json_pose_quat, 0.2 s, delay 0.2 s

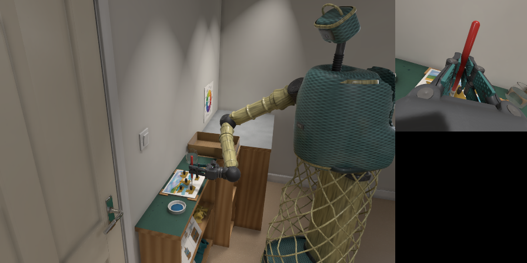R 717 -196 134, 87 -49 0, -49 -87 3, 12. Camera 1033 1161 944, -23 -89 -38, -97 24 1
{"arm": {"position": [0.717, -0.196, 0.134], "rotation": [0.190, 0.688, -0.169, 0.680], "gripper": 0.012}}

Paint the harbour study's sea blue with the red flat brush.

{"arm": {"position": [0.691, -0.187, 0.128], "rotation": [0.192, 0.686, -0.171, 0.681], "gripper": 0.000}}
